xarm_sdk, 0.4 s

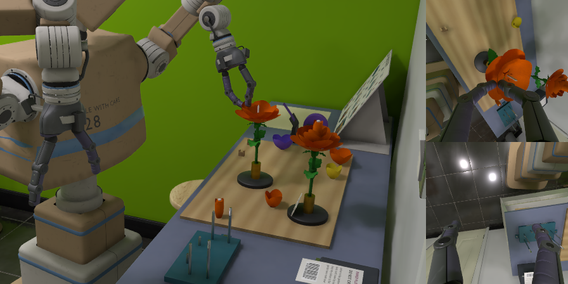R 332 -364 235, 0 0 -100, 0 100 0, 126, tips 0 -74 146, 0 74 147. L 360 265 229, 45 -3 -89, 89 -11 45, 1, tips 0 9 146, 0 -8 147. Base. Camera 963 -981 651, -45 81 -36, 87 50 4
right.set_servo_cartesian([331.5, -363.5, 235.4, -179.9, -0.1, -180.0])
right.set_gripper_position(850)
right.move_thumb(0.0, -74.4, 146.1)
right.move_index(0.0, 73.7, 146.7)
left.set_servo_cartesian([360.4, 265.0, 228.6, 153.3, -1.0, 83.6])
left.set_gripper_position(4)
left.move_thumb(0.0, 9.0, 146.1)
left.move_index(0.0, -8.2, 146.7)
base.move(0.0, 0.0, 0.0)

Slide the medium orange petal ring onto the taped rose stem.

right.set_servo_cartesian([331.8, -363.4, 235.4, -179.9, -0.1, -180.0])
right.move_index(0.0, 73.6, 146.8)
left.set_servo_cartesian([360.5, 265.0, 228.6, 153.3, -1.0, 83.6])
left.set_gripper_position(119)
left.move_thumb(0.0, 17.7, 146.1)
left.move_index(0.0, -16.7, 146.8)
base.move(0.2, 0.0, 0.0)
